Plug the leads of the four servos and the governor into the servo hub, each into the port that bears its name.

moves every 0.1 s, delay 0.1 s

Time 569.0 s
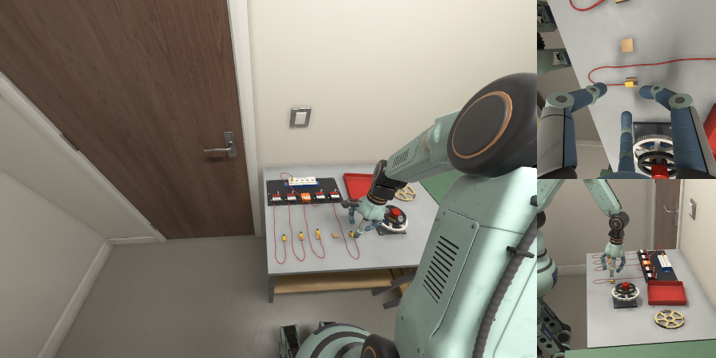C548 R586655330496599484553515583047t500462647i524514647m476514647e568525289

R501503504495484503500t500512500i495497500m505497500
R501504505496483502500t500512500i496498500m504498500
R500505504496483502500t500506500i498499499m502499499
R500505505495484503500t500502499i493496497m507496497
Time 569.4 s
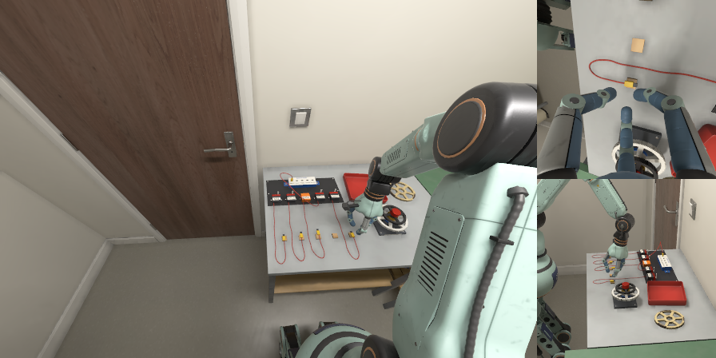C548 R587656332497597477529523593026t500477647i517510647m483510647e568528293

R501506505493485503500t500504500i499499500m501499500
R502506506492486502500t500504499i496498499m504498499
R501506506491486502500t500508497i492495496m508495496
R500505505492488502500t500501500i499500500m501500500
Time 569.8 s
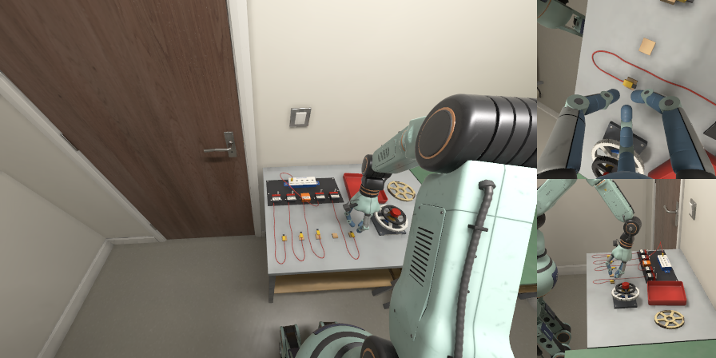C548 R587659334500594466507534594017t500481646i513508646m487508646e569534299

R500504503494492502500t500500502i504502502m496502502
R501503502496495501500t500498502
R501502501498497500500
hold
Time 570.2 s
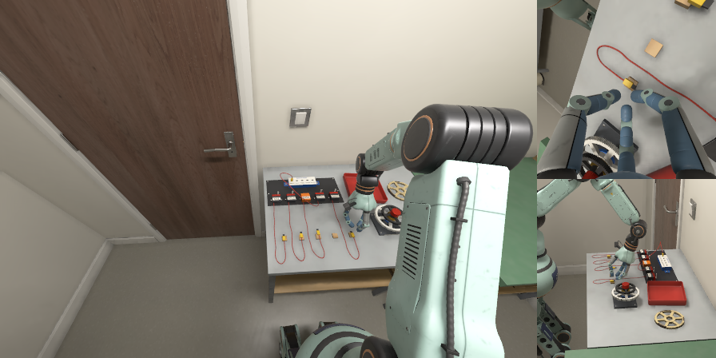C548 R587660335502591458495542591018t500482647i514508646m486508646e568539304

hold
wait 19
R497502500t500505500i495497500m505497500
R495504499
R495505499t500505500i495497500m505497500
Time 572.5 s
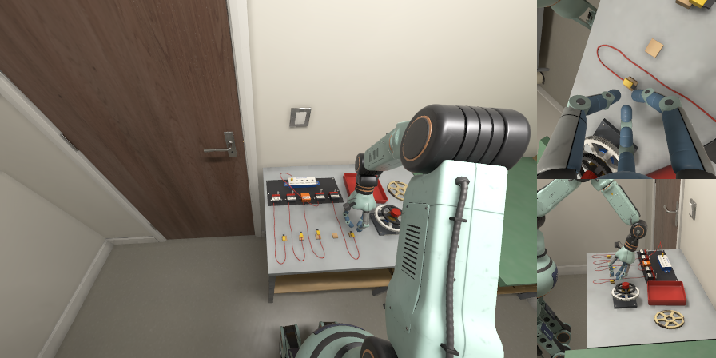C548 R587660335503591458495542590018t500483647i514508647m486508647e568540305

R496505499t500505500i496498500m503498500
R496505499t500506498i492495496m508495496
R495504499t500502500i499499500m501499500
R497505498
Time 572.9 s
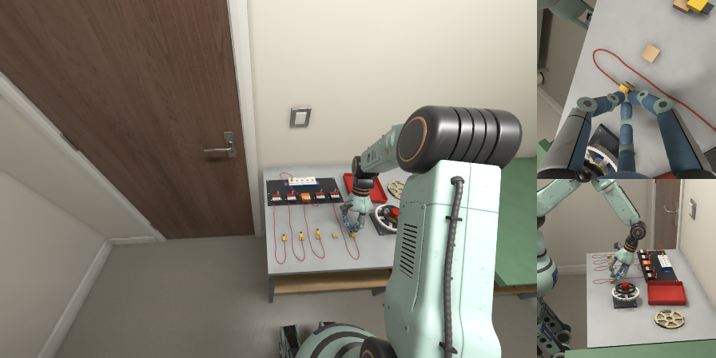C548 R585663335503591458495542590003t500490646i508505646m492505646e567540305

R499506497
R500506498
R500505499
R500503496
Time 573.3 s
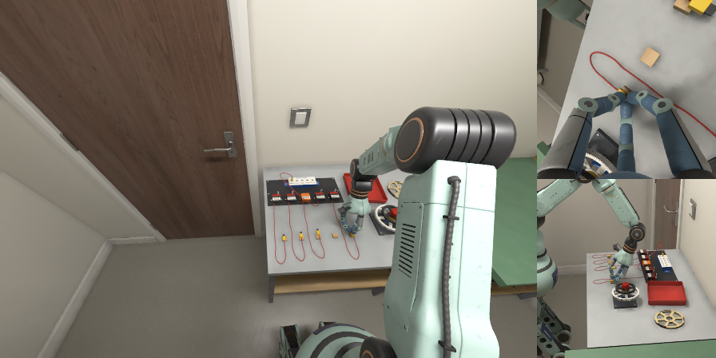C548 R584665334503591458495542590004t500490647i509504647m492504647e567541306

R500500493
R500499492
R500500491
R500500491
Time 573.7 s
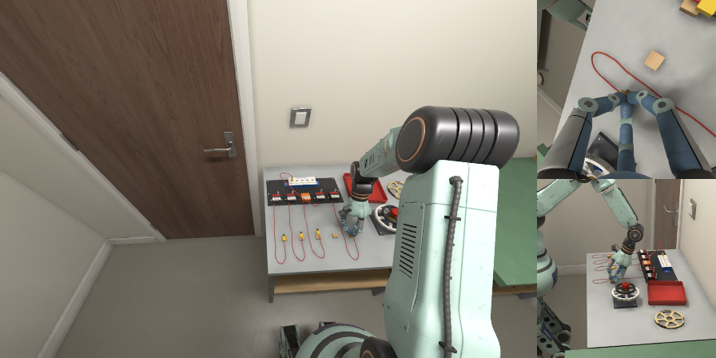C548 R584666331503591458495542590004t500490647i509504647m491504647e567540306

R500500492
R500500495
hold
hold
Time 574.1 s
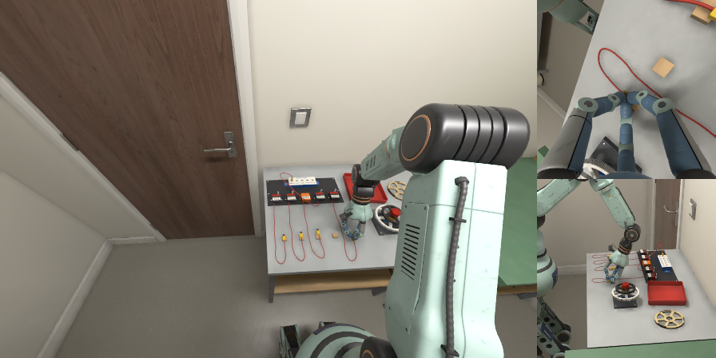C548 R584666328503591458495542591004t500490647i509504647m491504647e567539304

hold
Rt500487499i508505500m492505500
Rt500486500
Rt500484500
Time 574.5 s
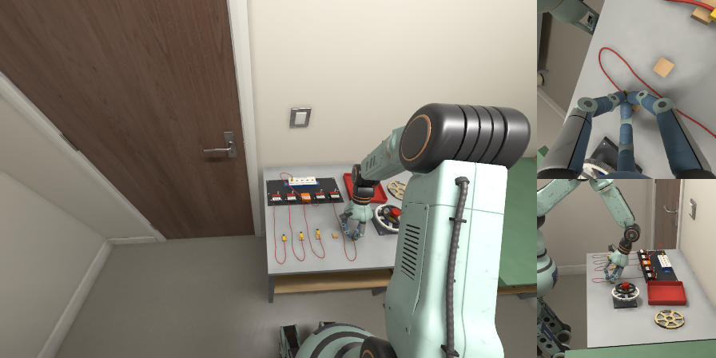C548 R584666328503591458495542590008t500487646i510505647m490505647e567539304

Rt500480501
Rt500479501
Rt500481500
hold
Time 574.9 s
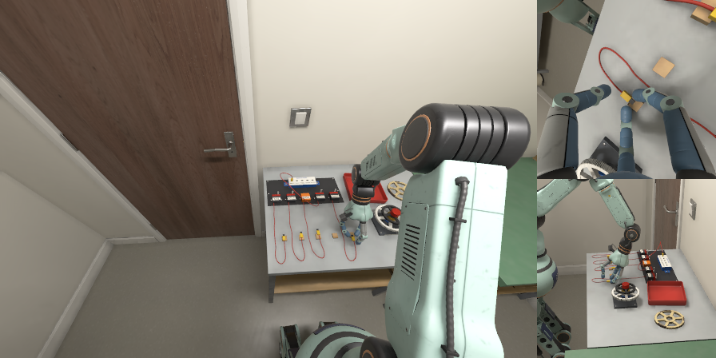C548 R584666328503591458495542590034t500463647i516509647m484509647e567539304

hold
hold
hold
R500501497505501500500
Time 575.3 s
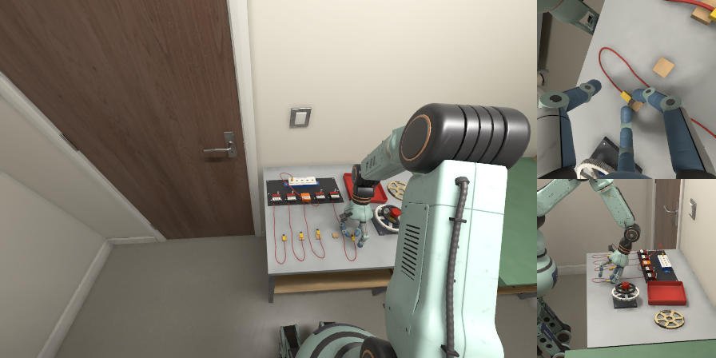C548 R584666328503591458495542590041t500452647i517509647m484509647e567539304

R500501494510503500500
R500500492512504501500m499502501
R500501492512504501500m498502501
R500501493512503500500
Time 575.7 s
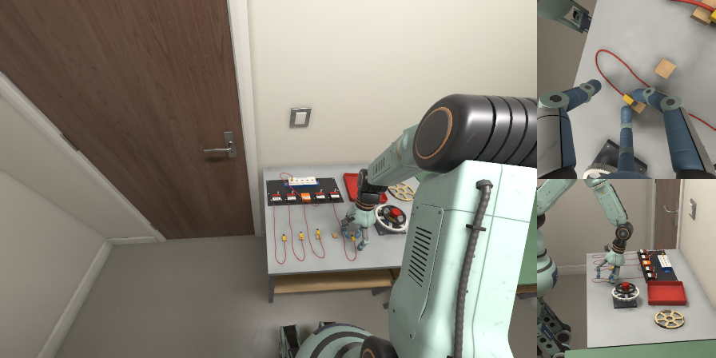C548 R584666326501596471498529596042t500452647i517509647m484510647e568534299

R500501493511503500500
R500501494507502500500m500499500
R500502496
R500503499
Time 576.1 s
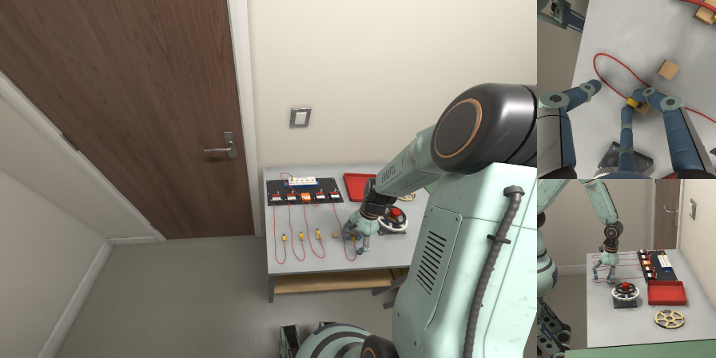C548 R584667324500599484502516599042t500452647i517509647m483510647e568529294

R500503500
hold
hold
hold
Ri494496500m507496500
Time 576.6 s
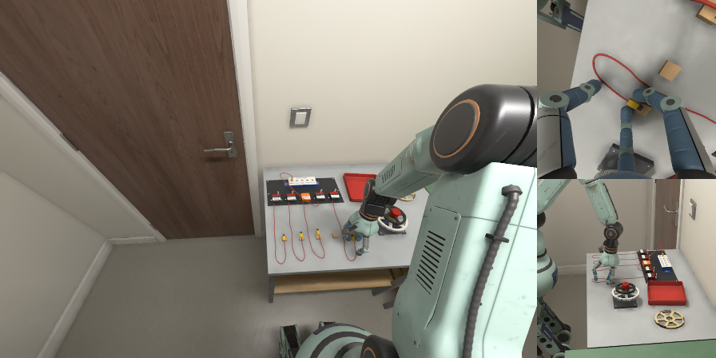C548 R584668323500599484502516599042t500452647i517509647m483509647e568529294

hold
hold
Rm503499499
Ri495499498m504499498
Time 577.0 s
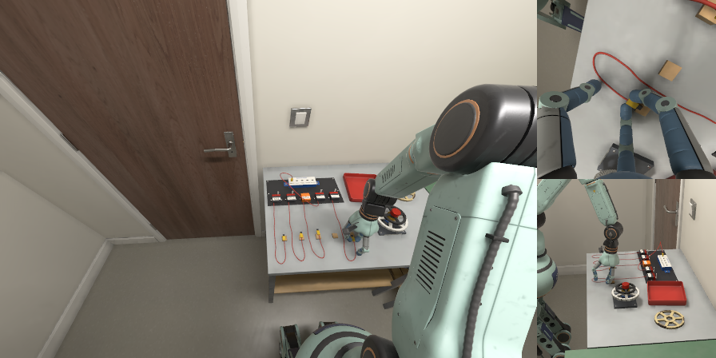C548 R584668323500599484502516599035t500452647i513506648m488506648e568529294

Ri493499498m506499497
Ri491499497m507499497
Ri490499496m508499496
Ri489500495m510499496
